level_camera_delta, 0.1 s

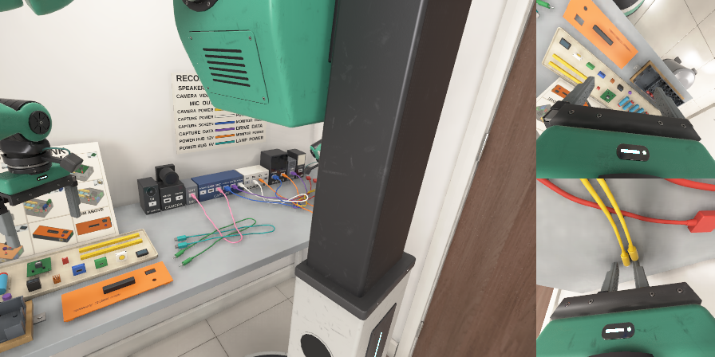R 339 532 1216, 48 87 14, -29 0 96, 26. L -423 335 508, 0 100 0, -36 0 -93, 110. Base. Camera 548, 2 39 92, 100 -5 0

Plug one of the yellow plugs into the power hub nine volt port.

R482502495500500500500 L500500500 B500500500
